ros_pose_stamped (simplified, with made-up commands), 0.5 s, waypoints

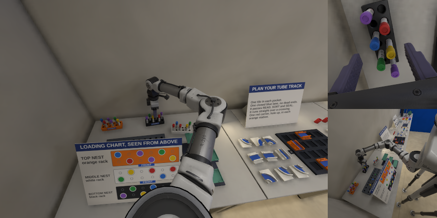R 819 127 912, 0 2 -100, -96 -29 0, 66. Base. Camera 253 8 1464, 74 7 -67, 9 -100 0
pose: {position: {x: 0.8187, y: 0.1271, z: 0.9117}, orientation: {x: -0.802, y: 0.598, z: 0.007, w: 0.006}}
gripper: {position: 0.0660}
base: {forward: 0.0000, left: 0.0000, turn_left: 0.000}

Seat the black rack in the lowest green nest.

pose: {position: {x: 0.8182, y: 0.1278, z: 0.8229}, orientation: {x: -0.802, y: 0.598, z: 0.007, w: 0.006}}
base: {forward: -0.0002, left: -0.0001, turn_left: 0.000}
